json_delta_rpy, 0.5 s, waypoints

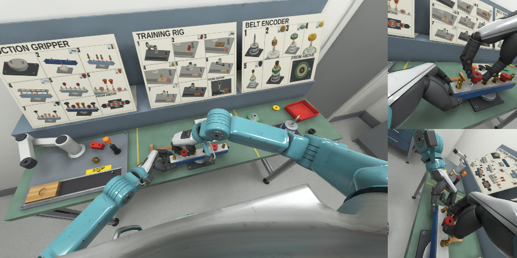R 367 -45 98, 0 0 -100, 51 86 0, 20, tips 15 28 124, 22 63 126, 4 63 125. L 367 4 45, 0 -79 -62, -100 -1 0, 17, tips 15 -26 124, 14 -69 125, 6 -45 63. Base. Head -14 54. Camera 106 -18 616, 56 -14 -81, -25 -97 0

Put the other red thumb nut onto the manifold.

{"right": {"position": {"x": 0.0, "y": -0.3, "z": -9.5}, "grip": 0.05, "thumb": {"thumb_x": 1.2, "thumb_y": 12.9, "thumb_z": -3.7}, "index": {"index_x": -0.8, "index_y": -9.5, "index_z": -2.8}, "middle": {"middle_x": 0.3, "middle_y": -3.8, "middle_z": -1.6}}, "left": {"position": {"x": -0.2, "y": 0.2, "z": -0.1}, "grip": 0.01, "thumb": {"thumb_x": 2.7, "thumb_y": -35.1, "thumb_z": -14.0}, "index": {"index_x": 6.6, "index_y": 36.3, "index_z": -15.8}, "middle": {"middle_x": 0.0, "middle_y": -0.1, "middle_z": 0.0}}, "base": {"forward": 0.1, "left": 0.0, "turn_left": 0.0}}
